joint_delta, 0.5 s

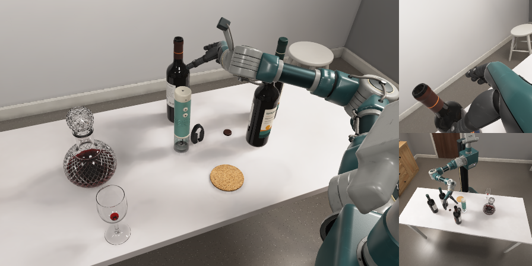R joints 129 95 -120 110 -149 69 -42, 532 -561 999, 85 -6 -53, -8 -100 -1, 96, tips 15 -12 123, 21 106 124, 4 106 125, -13 107 122, -28 104 102. Torso joints 555. Camera 213 281 1516, 25 -70 -67, -92 -38 6

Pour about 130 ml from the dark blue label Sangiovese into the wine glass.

R485488489486500461508500
